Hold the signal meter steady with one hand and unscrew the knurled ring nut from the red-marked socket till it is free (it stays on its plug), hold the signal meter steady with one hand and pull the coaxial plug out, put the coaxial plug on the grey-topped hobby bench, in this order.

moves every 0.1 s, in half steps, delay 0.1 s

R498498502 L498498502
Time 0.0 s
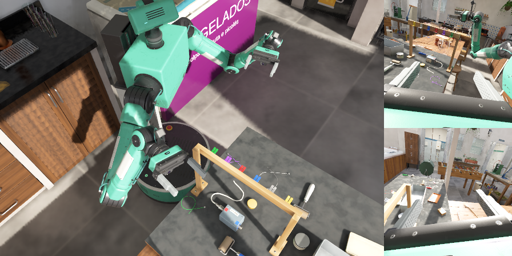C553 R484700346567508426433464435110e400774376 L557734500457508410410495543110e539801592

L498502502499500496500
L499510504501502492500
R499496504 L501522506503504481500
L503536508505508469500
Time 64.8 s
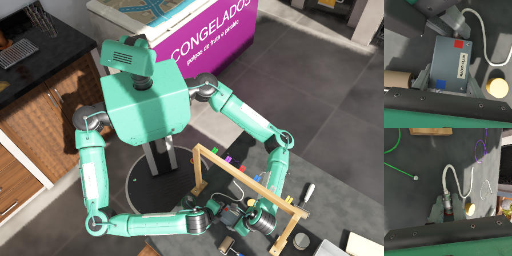C553 R509806373542575551548434558017e393775348 L522808357461586533564500576060e573769426

R493502493432500557500
R493500495448500542500
R495498497466500527510
R496498499493500505500
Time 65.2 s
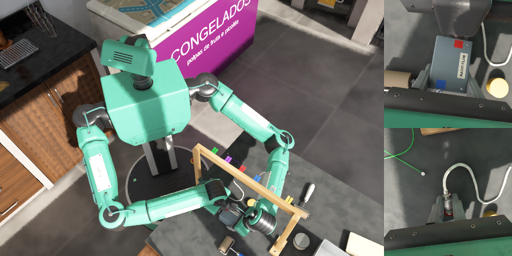C553 R508807371504600505564494577018e416751347 L522808357461586533565500576060e573769426

R498498502520500483500
R501498506547498461500
R503496510563498446500
R503496510570500441500
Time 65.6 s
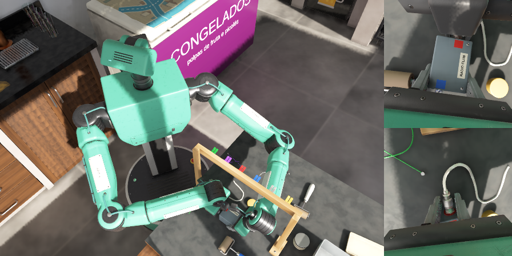C553 R508807372516597520562475575027e407758345 L522808357462586533565500576060e573769426

R503494510568500443500
R503494506554500454500
R501494504534502471473
R500498502507500493500
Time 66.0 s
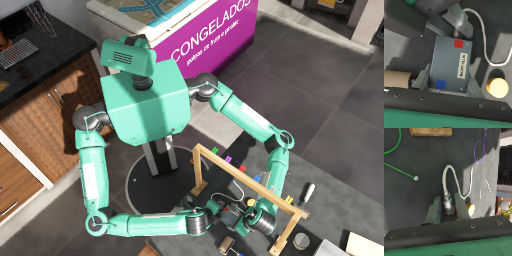C553 R509805373550562561539421547027e389783352 L522808357462586533564500576060e573769426

R498500500480500515500
R496502499455500537500
R495504497439500552500
R493504495432500559500
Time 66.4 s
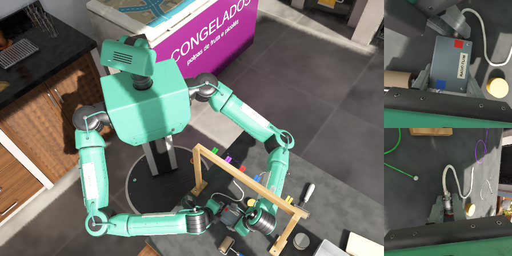C553 R509806373542575551548434558017e393775348 L522808357462586533565500576060e573769426

R493502493432500557500
R493500493446500543500
R495498495465500525510
R498498498494500503500
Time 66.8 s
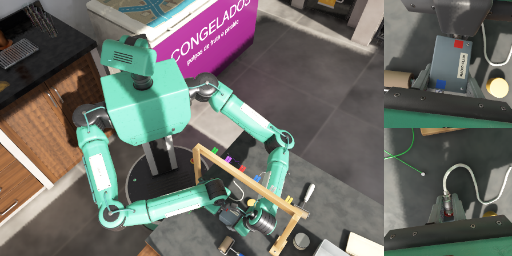C553 R508807372506600508564490576017e413752346 L522808357461586533565500576060e573769426

R500498502520500483500
R499498506545498463500e424576491
R501496510563498448500
R503494510570500441500
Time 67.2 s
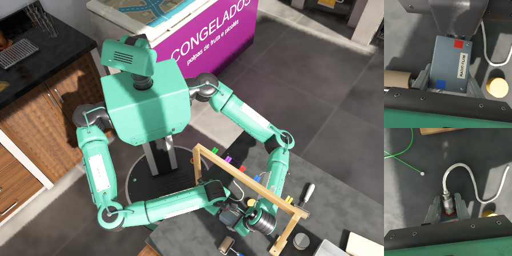C553 R508807372520594526560467573027e402764345 L522808357462586533565500576060e573769426

R505492509568500441500
R503494506554500454500
R501496504534502471473
R498498502505500495500
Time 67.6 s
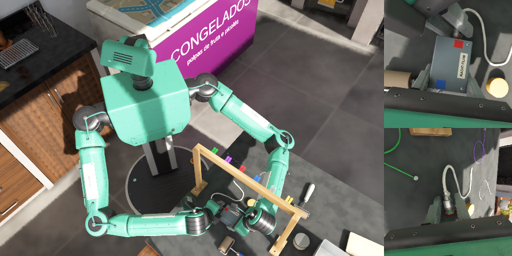C553 R509805373550561561539421547027e389783352 L522808357462586533565500576060e573769426

R496500501480500515500
R496502501457500537500
R492504499439500552500
R491504497432500559500
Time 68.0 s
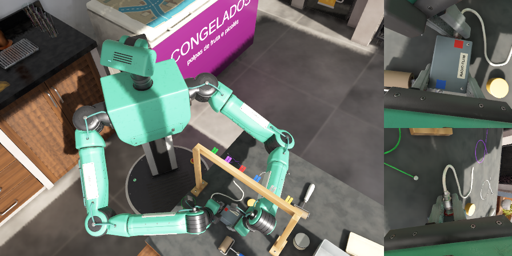C553 R509806373542575551548434558017e393775348 L522808357461586533565500576060e573769426

R489502496432500557500
R490500498446500545500
R492498499466500527500
R494498501484500515500
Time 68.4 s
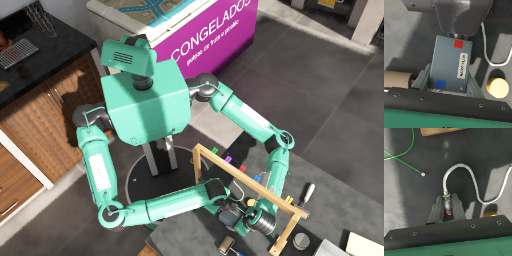C553 R507807372504600505564494576017e415750346 L522808357461586533565500576060e573769426

R494498501495500505500
hold
hold
R498498502511500490510
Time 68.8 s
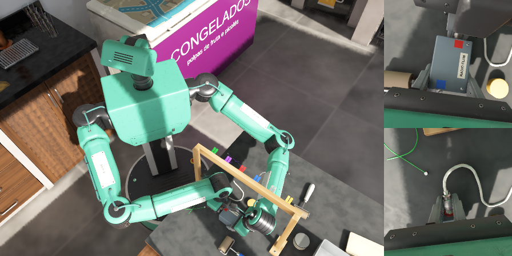C553 R507807371500600500564500577017e417749347 L521808357461586533564500577060e573769426

R503498504527500478500
R505498505547498463500
R505496509563498448500
R503494510570500441500
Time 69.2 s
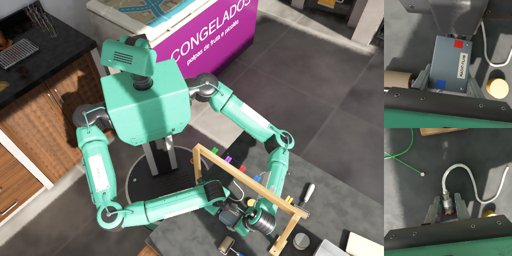C553 R508807372516597520562475575027e407756345 L521808357461586533564500577060e573769426

R503494508566500444500e421626538
R503496504552500456500
R501496504534502471473
R500496502507502493500
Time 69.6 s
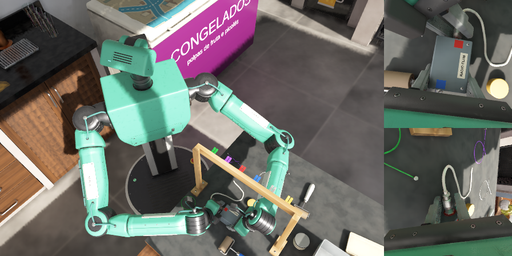C553 R509805373550562561540421548027e389783352 L521808357461586533564500577060e573769426

R498502500482500515500
R496502499457498537500
R493504497439500552500
R493504495430500559500
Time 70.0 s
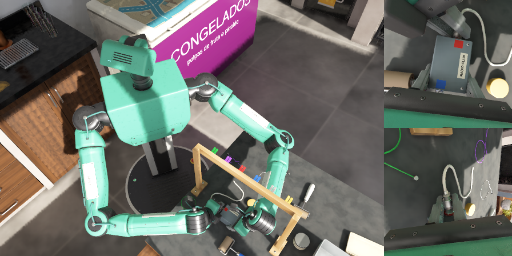C553 R509806373542575551548434558017e393775348 L521808357461586533564500576060e573769426

R493502493432500557500
R493498495448500542500
R495498497466500527510
R496496499493500505500
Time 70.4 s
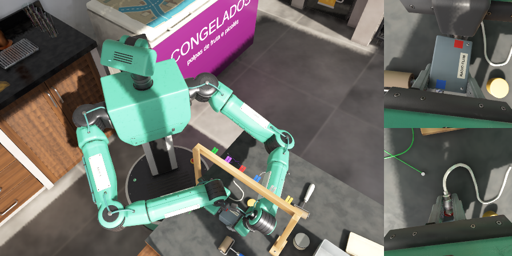C553 R508807371504600505564493577018e416749346 L522808357461586533564500576060e573769426

R498496502520500483500
R501500506545498463500
R503498510563498448500
R503494510572500441500
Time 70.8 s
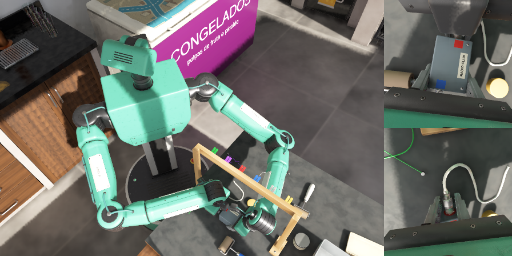C553 R508807372520595525560468573027e402762345 L522808357462586533564500577060e573769426

R503492510570500441500
R503494506552502454500
R503496504534502471473
R500496502507500493500
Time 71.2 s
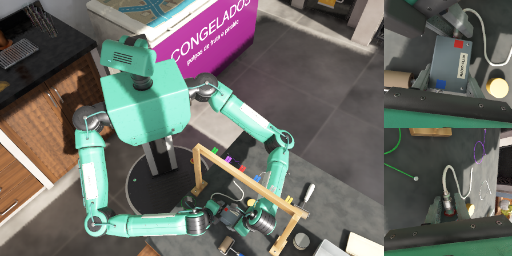C553 R509806373548565559542424550027e390779350 L522808357462586533564500577060e573769426

R498500500480500515500
R496502499455500537500
R493504497439500552500
R493504495432500557500
